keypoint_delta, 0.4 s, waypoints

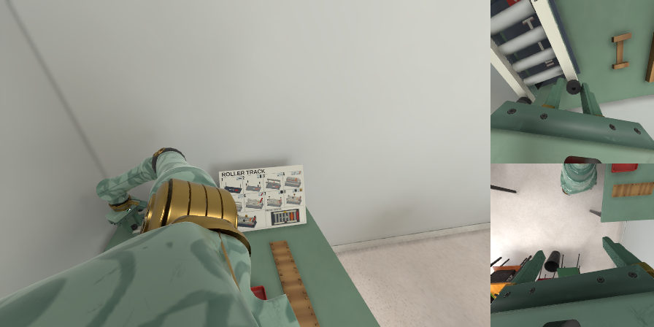R 377 87 -135, 0 100 0, -31 0 95, 110. L -473 593 453, 0 100 0, -31 0 -95, 33. Base. Head 72 32. Camera 1503, 0 53 85, 100 0 0

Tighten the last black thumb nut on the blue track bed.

R500500500 L500500499510500532489500469 B500500500 E500500
